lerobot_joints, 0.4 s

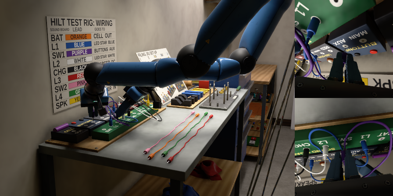R joints -37 21 72 -25 -58 39, 615 90 930, 67 6 -74, -9 100 0, 11. L joints 4 30 58 37 -65 -63, 706 137 931, 43 -52 -74, 77 64 0, 11. Torso joints 776. Base. Camera 43 1092 1236, 41 -89 -22, -91 -42 -1
{"right_j1.pos": -37.1, "right_j2.pos": 21.0, "right_j3.pos": 72.3, "right_j4.pos": -24.7, "right_j5.pos": -58.0, "right_j6.pos": 38.6, "right_grip.pos": 12, "left_j1.pos": 4.0, "left_j2.pos": 30.2, "left_j3.pos": 57.6, "left_j4.pos": 37.0, "left_j5.pos": -65.0, "left_j6.pos": -63.2, "left_grip.pos": 12, "t1.pos": 775.9, "forward.pos": 0.0, "left.pos": 0.0, "turn_left.pos": 0.0}

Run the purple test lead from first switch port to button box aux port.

{"right_j1.pos": -36.8, "right_j2.pos": 20.7, "right_j3.pos": 71.8, "right_j4.pos": -24.7, "right_j5.pos": -57.2, "right_j6.pos": 38.7, "right_grip.pos": 0, "left_j1.pos": 4.0, "left_j2.pos": 30.3, "left_j3.pos": 57.5, "left_j4.pos": 37.0, "left_j5.pos": -65.0, "left_j6.pos": -63.3, "left_grip.pos": 0, "t1.pos": 775.9, "forward.pos": 0.1, "left.pos": 0.0, "turn_left.pos": 0.0}
